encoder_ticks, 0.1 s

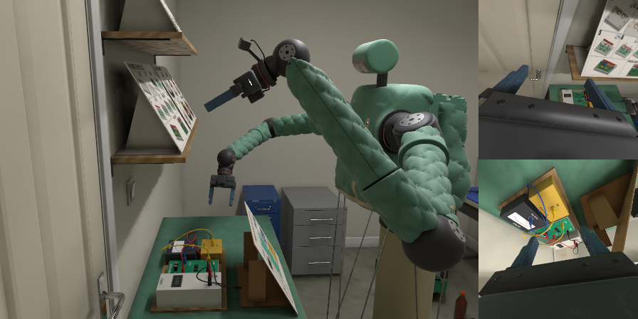R joints 50 75 -67 125 80 -51 -17, 619 -303 235, 25 47 -85, -89 46 -1, 82. L joints 60 53 -19 118 -112 83 23, 768 338 723, 78 -37 -50, -40 -91 4, 110. Torso joints 848. Base. Camera 957 1260 793, -25 -94 -22, -97 26 0
2611,2898,1280,3474,2962,1472,1857,82,2726,2654,1829,3395,778,2987,2307,110,848,0,0,2048

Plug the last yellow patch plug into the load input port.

2629,2942,1293,3506,2993,1420,1855,102,2727,2654,1829,3394,778,2987,2307,110,848,0,0,2048
